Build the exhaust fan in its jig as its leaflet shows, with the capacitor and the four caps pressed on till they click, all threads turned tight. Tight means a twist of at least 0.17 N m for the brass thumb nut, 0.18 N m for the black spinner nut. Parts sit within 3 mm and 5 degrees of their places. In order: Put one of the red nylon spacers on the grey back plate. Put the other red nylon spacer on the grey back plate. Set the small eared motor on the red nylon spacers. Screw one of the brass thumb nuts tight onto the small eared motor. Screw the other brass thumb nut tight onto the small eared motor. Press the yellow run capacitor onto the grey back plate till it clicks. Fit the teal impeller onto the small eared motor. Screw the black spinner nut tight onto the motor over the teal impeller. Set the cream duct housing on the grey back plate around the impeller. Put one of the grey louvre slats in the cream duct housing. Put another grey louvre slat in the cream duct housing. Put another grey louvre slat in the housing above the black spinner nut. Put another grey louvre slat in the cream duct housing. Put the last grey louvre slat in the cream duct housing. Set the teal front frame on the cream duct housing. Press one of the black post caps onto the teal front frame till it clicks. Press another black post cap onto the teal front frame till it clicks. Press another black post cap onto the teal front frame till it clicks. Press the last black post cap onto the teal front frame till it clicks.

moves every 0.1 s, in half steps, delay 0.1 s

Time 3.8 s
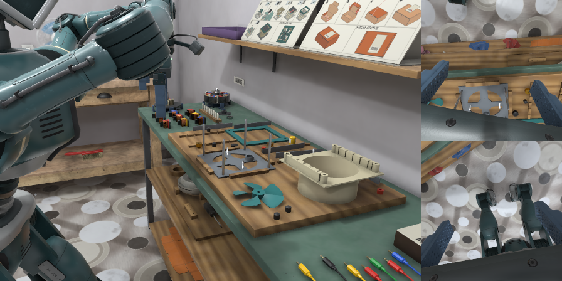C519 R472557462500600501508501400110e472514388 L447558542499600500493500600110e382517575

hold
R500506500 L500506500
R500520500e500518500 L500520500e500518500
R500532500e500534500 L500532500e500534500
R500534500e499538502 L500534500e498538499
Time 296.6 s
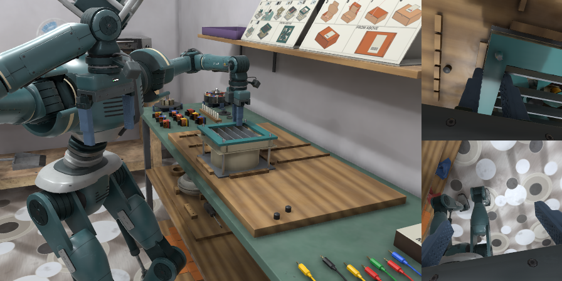C519 R448563434500600500455500411110e393540395 L524601584500600500535500406024e479552644

hold
hold
hold
L501494498
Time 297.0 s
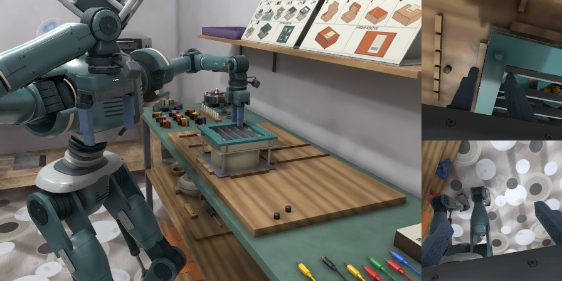C519 R448563434500600500455500411110e393540395 L524601584501600500535500406035e479552644

L502478494500502500500
L505468481500504500500
L512476451500508500500
L518488422499514502500
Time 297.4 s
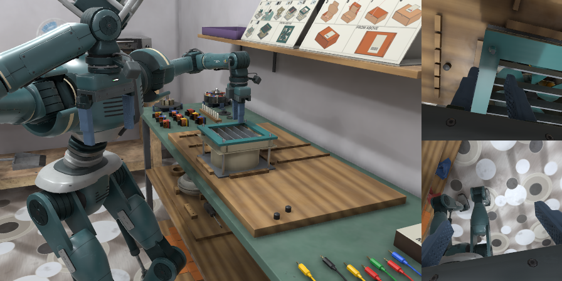C519 R448563434500600500455500411110e393540395 L525597581501600500533500406035e482552643

L523496400500518503500
L525500391500518500500
L527502390500518500500
L525502391500520500500
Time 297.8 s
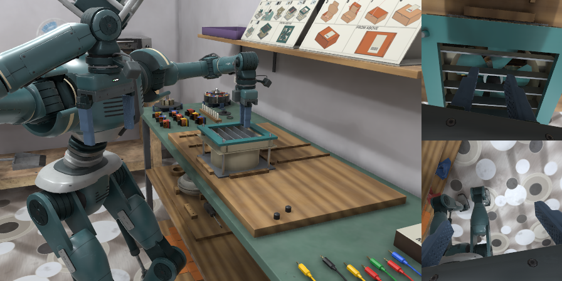C519 R448563434500600500455500411110e393540395 L530596560500600500521500402035e501556631

L527502390500520500500e573506405
L527502390498520499500
L527504390498520499500
L525508391500520500500
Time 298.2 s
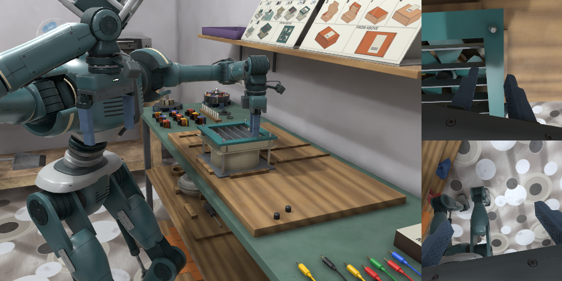C519 R448563434500600500455500411110e393540395 L535596537500600500506500400035e516558611

L526520394500518500500
L526532397498518499500
L523542400498518499500
L523544400498518499500
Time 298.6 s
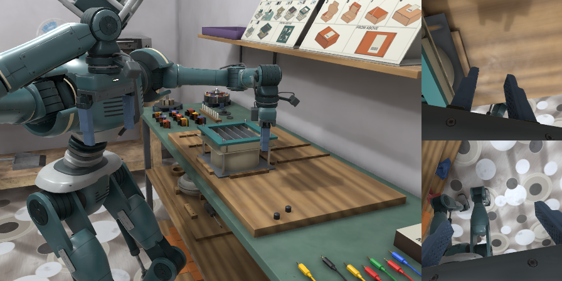C519 R448563434500600500455500411110e393540395 L540600515500600501493501400035e524560589

L525546401501518498500
L526546400500518497500
L525544401498518499500
L525544404498518499500
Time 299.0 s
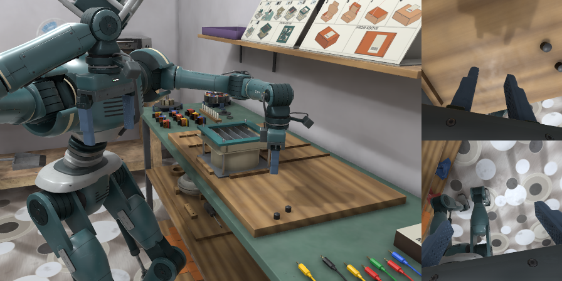C519 R448563433500600500455500411110e393540395 L545610493500600501480501402035e526563567

L524542411498516499500
L521538424498514499500
L515532447498510499500
L510524469498506499500
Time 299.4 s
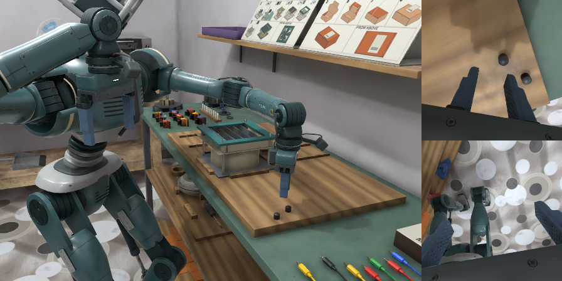C519 R448563433500600500455500411110e393540395 L550618475500600501469501405035e521564546

L506514489
hold
L502500501500500500500
L500500500
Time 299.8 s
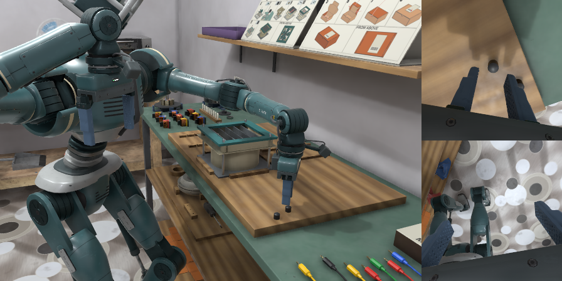C519 R448563434500600500455500411110e393540395 L550620473500600500468500405035e518565541

hold
hold
L504510498500500500493
L507522498
L505528497
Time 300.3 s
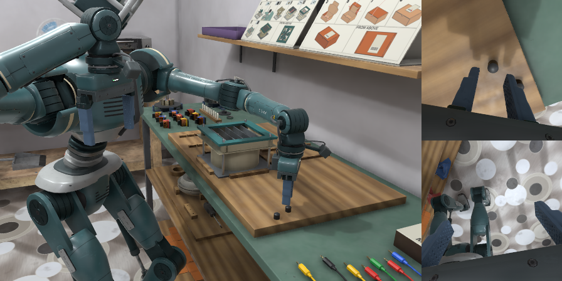C519 R448563434500600500455500411110e393540395 L551621473500600500468500405029e518565540

L504526498498500499500
L503522500
L500516500
L500508500
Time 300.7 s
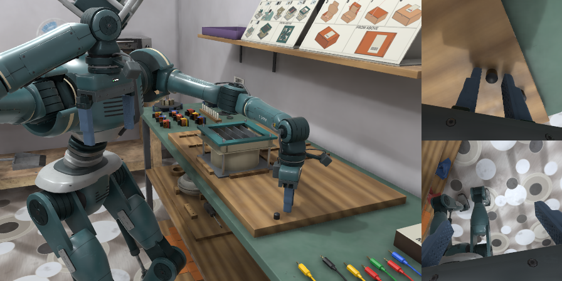C519 R448563434500600500455500411110e393540395 L552626472500600500467500405028e517568539

hold
hold
L500500500499500502472
hold
L500500500500500500500
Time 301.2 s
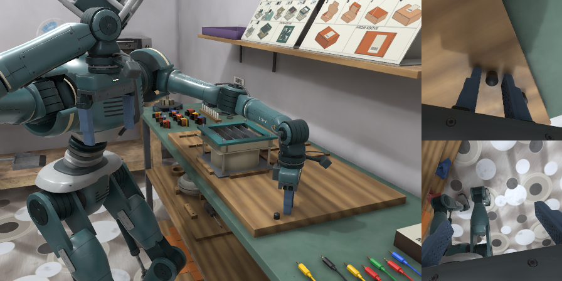C519 R448563434500600500455500411110e393540395 L552627472500600500467500405028e517568539

hold
hold
hold
L500496503
L498482512
